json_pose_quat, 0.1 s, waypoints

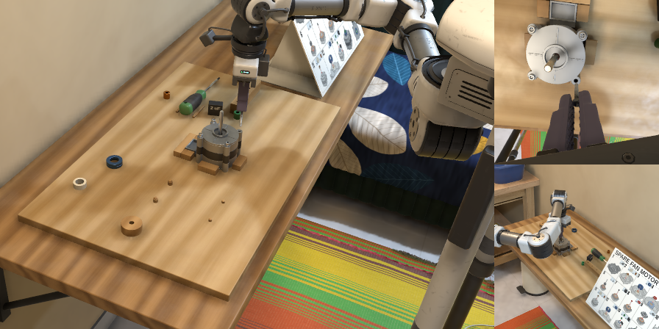R 650 31 155, 0 0 -100, 56 -83 0, 8. Base. Camera -33 1008 898, 44 -66 -60, -79 -61 9
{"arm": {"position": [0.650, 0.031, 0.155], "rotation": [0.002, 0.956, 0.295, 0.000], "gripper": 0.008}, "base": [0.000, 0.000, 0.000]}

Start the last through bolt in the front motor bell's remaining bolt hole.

{"arm": {"position": [0.651, 0.031, 0.145], "gripper": 0.000}, "base": [-0.001, 0.000, 0.000]}
